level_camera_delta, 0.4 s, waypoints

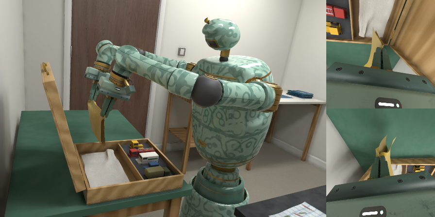R -268 275 1039, -18 95 -26, 86 28 42, 2. L -175 275 849, -31 95 1, -86 -28 -43, 2. Base. Camera 464, 3 26 96, 99 -12 0

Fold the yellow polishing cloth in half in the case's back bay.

R527502408499500500501 L526503407500500500501 B500500500
